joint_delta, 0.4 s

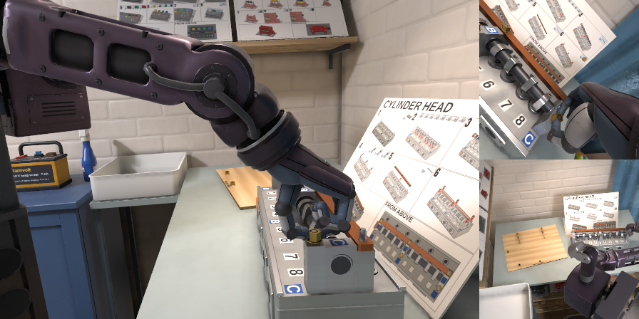R joints 89 137 -106 87 103 -38 -17, 78 -658 131, 0 1 -100, 77 -64 -1, 3, tips 15 28 91, 15 49 93, 5 38 58, -8 33 53, -18 33 48. Torso joints 695. Base. Camera -214 -808 294, 74 64 -21, 65 -76 -5

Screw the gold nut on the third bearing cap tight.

R500500500501499500501506t498496499i501504500m500500499r500500500l500500500
